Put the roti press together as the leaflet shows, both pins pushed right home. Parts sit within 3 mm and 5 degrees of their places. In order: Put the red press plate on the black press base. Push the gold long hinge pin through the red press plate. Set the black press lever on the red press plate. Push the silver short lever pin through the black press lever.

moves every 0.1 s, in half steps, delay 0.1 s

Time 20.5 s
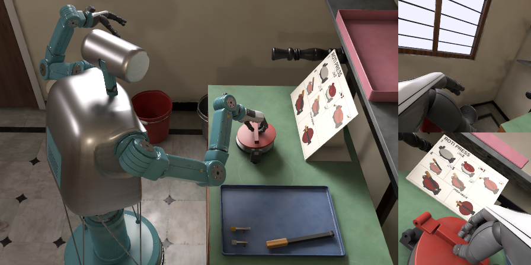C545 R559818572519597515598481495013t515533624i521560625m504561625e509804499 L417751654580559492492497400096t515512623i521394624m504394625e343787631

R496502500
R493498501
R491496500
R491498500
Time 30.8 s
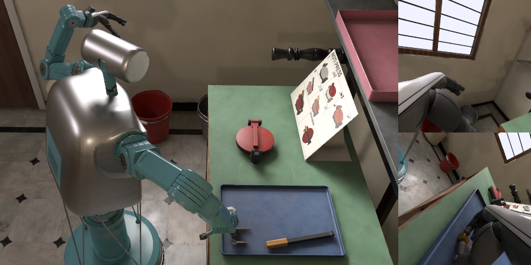C545 R532838465534594497501503600005t518532606i518561608m506543574e493727423 L417751654580559492492497400096t515512623i521394624m504394625e343787631

Rt500501498i500497498m500500499
Rt501506496i501494496m501500497
Rt501509496i502492495
Rt500506498i501494497m500500497
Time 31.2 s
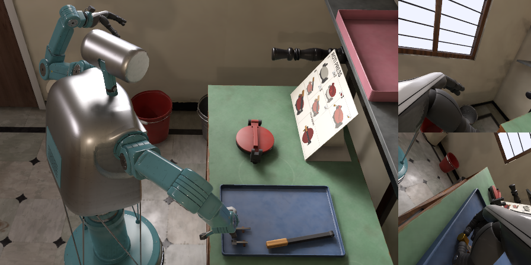C545 R532838465534594497501503600005t518532606i518560607m506543572e493727423 L417751654580559492492497400096t515512623i521394624m504394625e343787631

Rt500504498i501494498m500500497e493504492
Rt500503499i500496499m500500497e483512480
Rm500500497e480516478
Ri501495498m500500497e482514482
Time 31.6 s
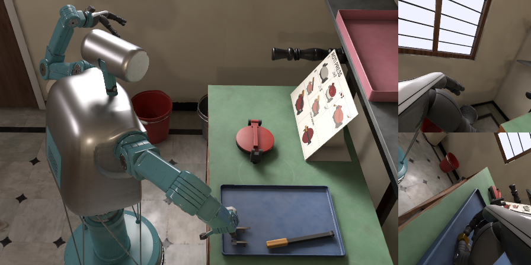C545 R532838465534594497501503600004t518532606i518560608m507543568e491729420 L417751654580559492492497400096t515512623i521394624m504394625e343787631

Rm500500497e482514482
Re484514483
Rm500500497e487512486
Re487514486
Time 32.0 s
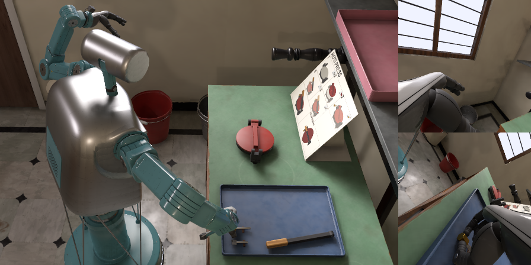C545 R532838465534594497501503600004t518532606i518560608m507544565e487732417 L417751654580559492492497400096t515512623i521394624m504394625e343787631

Re485514486
Rm500501499e488512489
Re489512490
Re489512490
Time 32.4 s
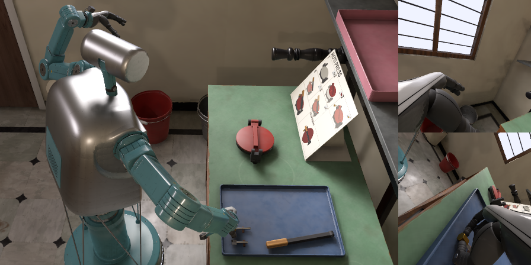C545 R532838465534594497501503600005t518532606i519560608m507544563e485735414 L417751654580559492492497400096t515512623i521394624m504394625e343787631

Rt500504498m500501500e488514489
Rt500503498e488514489
Re488516489
Re486516488
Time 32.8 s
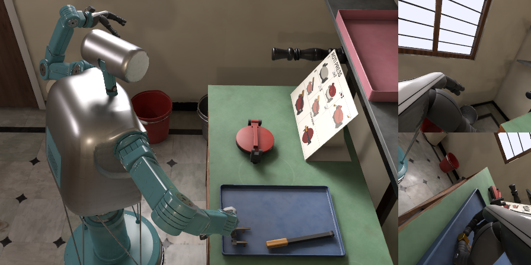C545 R532838465534594497501503600005t518532606i519560608m507545563e482738412 L417751654580559492492497400096t515512623i521394624m504394625e343787631

Re487518491
Re485520490
Re480522486
R500492500e483514489
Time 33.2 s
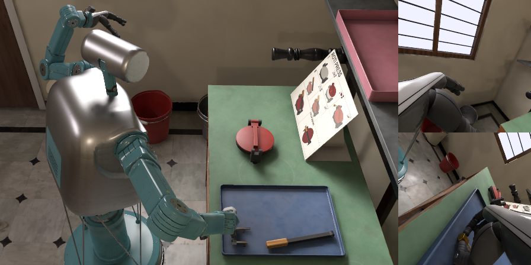C545 R532838465534594497501503600005t518532606i519560608m507545563e478742409 L417751654580559492492497400096t515512623i521394624m504394625e343787631

R500476500e486494497
R501456503e480476499
R501436507e475466501
R502434528e493462510
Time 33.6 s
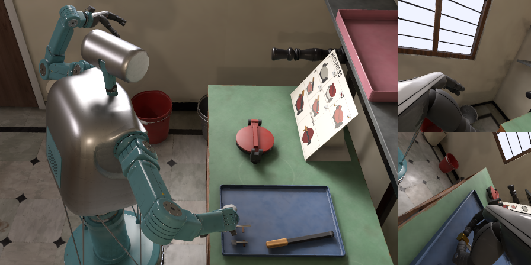C545 R532831465534594497501503600005t518532606i519560608m507545563e474738409 L417751654580559492492497400096t515512623i521394624m504394625e343787631

R501450564499502502500e527460523
R503472587e555468533
R502488593e564488533
R498498596501500503500e562526520
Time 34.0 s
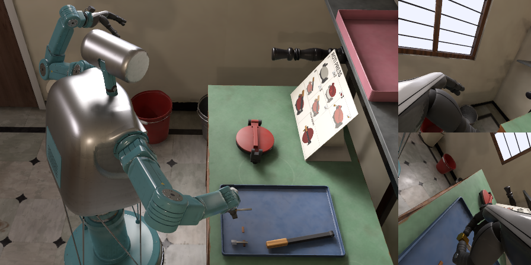C545 R533822479533594495502505600005t518532606i519560608m507545563e483732415 L417751654580559492493497400096t515512623i521394624m504394625e343787631

R500500601503502504500t500505497i501494497e555582503
R504500603t500503498i501495498
R506498593501504498500
R506498581501504498500
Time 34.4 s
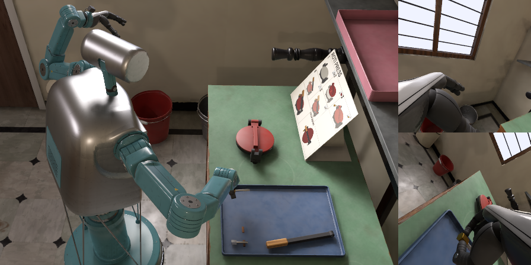C545 R533822500532595495502504600005t518533606i519560608m506545563e494759415 L417751654580559492492497400096t515512623i521394624m504394625e343787631

R506498581500504500500
R502500593499502502500
R500500606499502502500i500495497
R501500608t500504498i501494497
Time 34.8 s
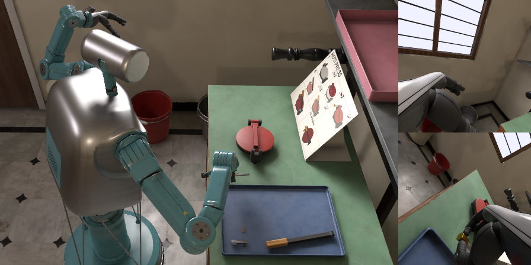C545 R534822519531595494505504600005t518533606i519560608m506545563e502792433 L417751654580559492492497400096t515512623i521394624m504394625e343787631

R501500608t499503498i500495497e538568623
R502500606499502502500t500504498i501494497e520568632
R500500606501502503500t500505497i501493496e508560634
R499500607501502503500t500506497i501492496
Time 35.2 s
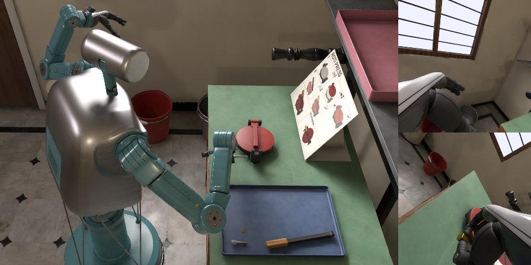C545 R534822542529595493507505600005t518533606i518560608m506545563e508806461 L417751654580559492493497400096t515512623i521394624m504394625e343787631

R500500606t500508496i502491495
R503500605500502500500t500509495i502490494
R502500606
R502500606502502501500
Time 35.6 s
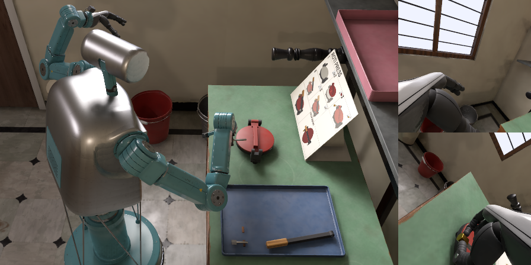C545 R534822565528596492508506600005t518533606i518559608m506545563e510806485 L417751654580559492493497400096t515512623i521394624m504394625e343787631

R502500606502502501500i502490495
R503502605502502501500e500466588
R506510598502502501500e497464577
R514524579
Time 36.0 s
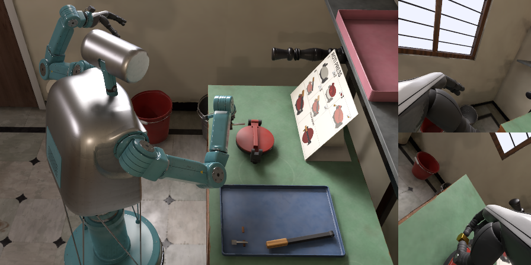C545 R535823587527596492509506599005t517533606i518559608m506545563e509800504 L417751654580559492493497400096t515512623i521394624m504394625e343787631

R517536554
R519540525
R516534504
Rt501507496i502491495
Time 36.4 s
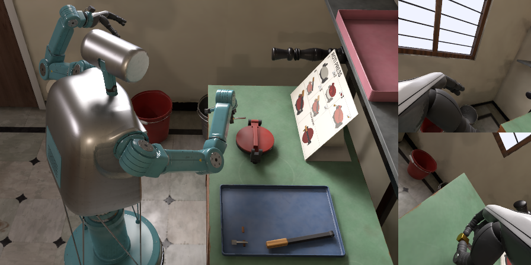C545 R538831597526596492510506599005t517533606i518560608m506545563e507799510 L417751654580559492492497400096t515512623i521394624m504394625e343787631

R504506497t500504498i501494497
Rt500502498i500496497
hold
R502500501501502503500
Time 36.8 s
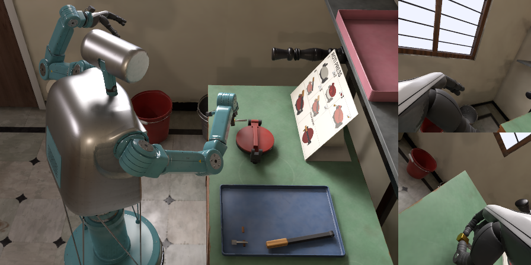C545 R539831597526596492510505599005t518533606i518560608m506545563e507799510 L417751654580559492492497400096t515512623i521394624m504394625e343787631

R502498501501502507500i501495498
R502498501502502510500
R503500499501502512500
R504500500501502512500
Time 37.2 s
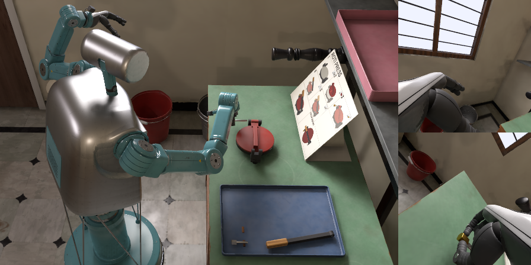C545 R539831597521597493511505599005t518533606i518560608m506545563e507799510 L417751654580559492492497400096t515512623i521394624m504394625e343787631

R504498500499502511500
R503498499500502509500
hold
hold
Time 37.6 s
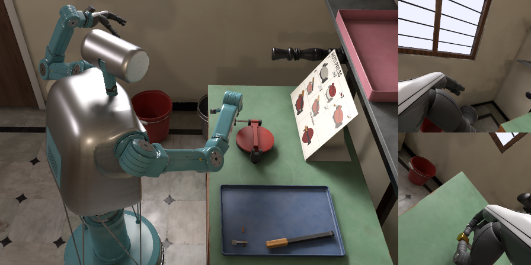C545 R539831597514599493512506599005t518533606i518560608m506545563e507797511 L417751654580559492492497400096t515512623i521394624m504394625e343787631

hold
R502502501
R504502500
R506500501
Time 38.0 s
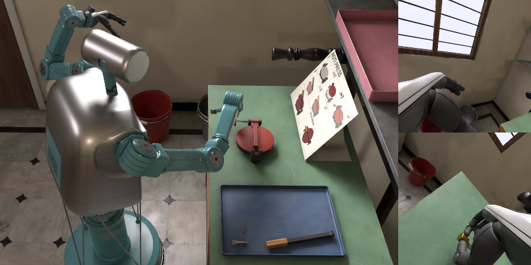C545 R540831597514599492512506599005t518533606i518560608m506545563e507797511 L417751654580559492492497400096t515512623i521394624m504394625e343787631

R507500499
R510500498
R513500497
R512498499
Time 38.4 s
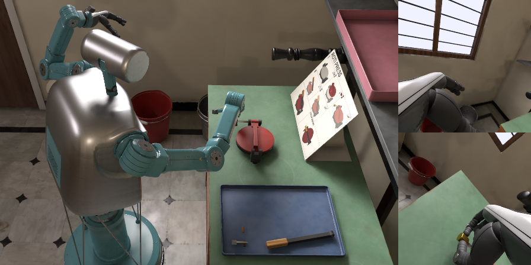C545 R542832597514599492512506599005t518533606i518560608m506545563e508796512 L417751654580559492492497400096t515512623i521394624m504394625e343787631

R510498498
R511498497
R513500497
R513500497
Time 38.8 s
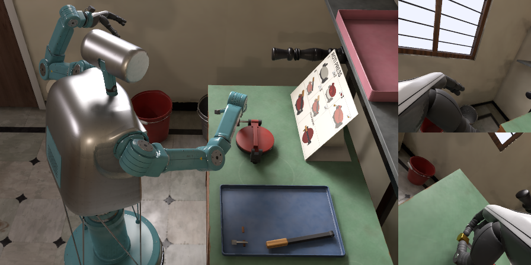C545 R544831596514599493512506599005t517533606i518560608m506545563e509795512 L417751654580559492492497400096t515512623i521394624m504394625e343787631

R512500499
R512500499
R512500499i501494497
R512500499t500502499i501495497
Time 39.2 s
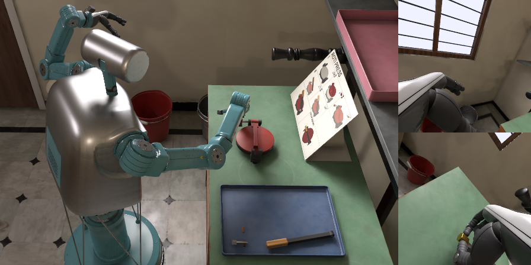C545 R547831596514599492512506599005t517533606i518560608m506545563e509794512 L417751654580559492492497400096t515512623i521394624m504394625e343787631

R512498499
R512500499
R512500499
R512500499
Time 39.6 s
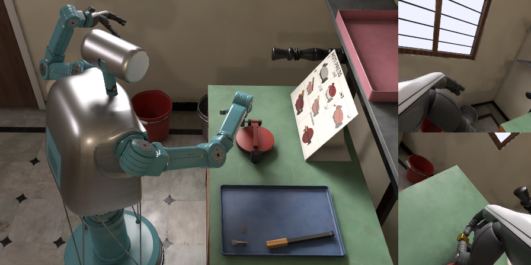C545 R549831596514599493512506599005t518533606i518560608m506545563e509793513 L417751654580559492492497400096t515512623i521394624m504394625e343787631

R512500499
R512500499
R512500499
R513500497
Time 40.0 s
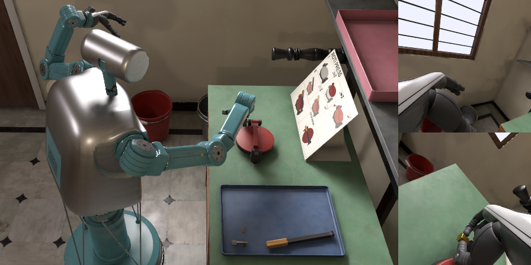C545 R552831596514599492512506599005t518533606i518560608m506545563e510791514 L417751654580559492492497400096t515512623i521394624m504394625e343787631

R513500497
R512500499
hold
Ri501494497
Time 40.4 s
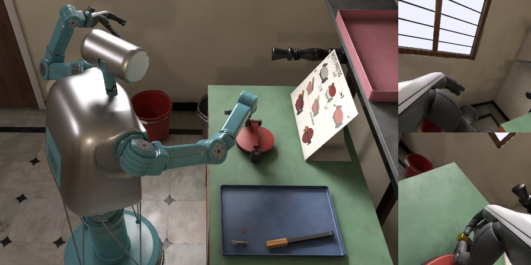C545 R553831596514599493512506599005t518533606i518560608m506545563e510790515 L417751654580559492492497400096t515512623i521394624m504394625e343787631

Rt500504498
Rt500505497i501493496
R504502497t500504498i501494497
Rt500501499i500498499
Rt500499500i500501500
Rt500498500
Rt500497501i500502500
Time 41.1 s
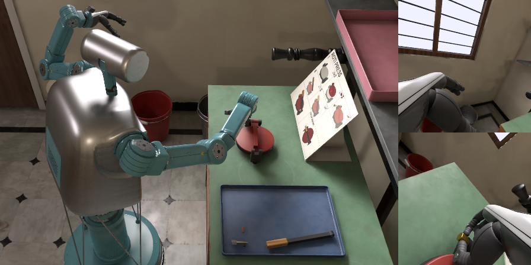C545 R553831596514599493512506599006t518532606i518560608m506545563e510790514 L417751654580559492492497400096t515512623i521394624m504394625e343787631

Rt500497501i500503500
R500500500t499494501i499507500m500499502
Ri499507500m500499505
Rt499497500i499504500m500498507
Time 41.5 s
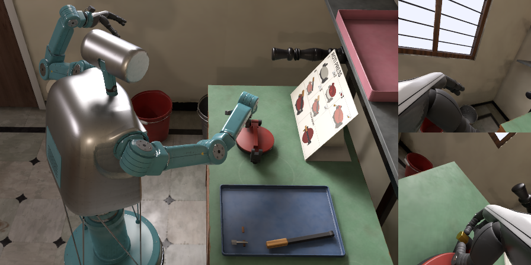C545 R554831595514599492512506599013t518527607i518565608m507545564e510790514 L417751654580559492492497400096t515512623i521394624m504394625e343787631

Rm500499507
Rt500500499m500500506
R497500501m500500504
R497498501m500500503
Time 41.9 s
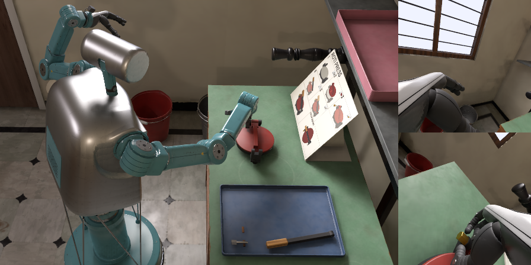C545 R554831595514599492512506599015t517526607i517568608m506543572e510790514 L417751654580559492492497400096t515512623i521394624m504394625e343787631

R496486500
R491470500
R484450501
R479434503
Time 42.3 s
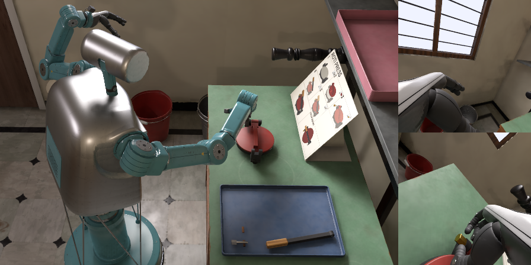C545 R552827595514599492512506599015t517526606i517568608m506543574e511789514 L417751654580559492492497400096t515512623i521394624m504394625e343787631

R477434502
R479446501
R488468501
hold
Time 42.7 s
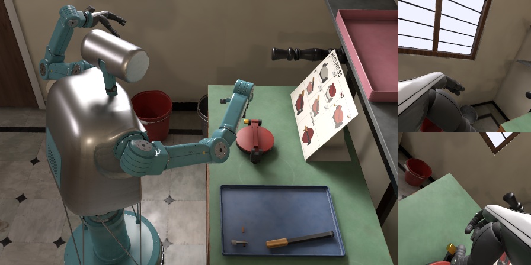C545 R548814596514599493512506599015t517526606i517568608m506543574e512786514 L417751654580559492492497400096t515512623i521394624m504394625e343787631

hold
R500500500
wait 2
R500502500502496501500
R497504501506492501500
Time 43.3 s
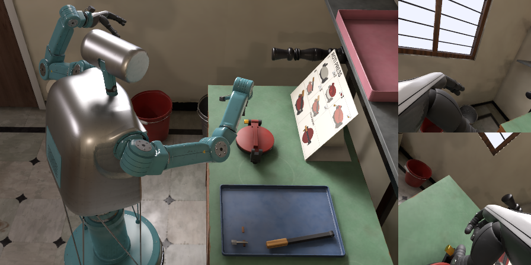C545 R547814596514599493511506599015t517526606i517568608m506543574e512786514 L417751654580559492492497400096t515512623i521394624m504394625e343787631

R497506501510490503500
R496504500516486504500
R496502498521482504500e507516472
R496500498523480503500
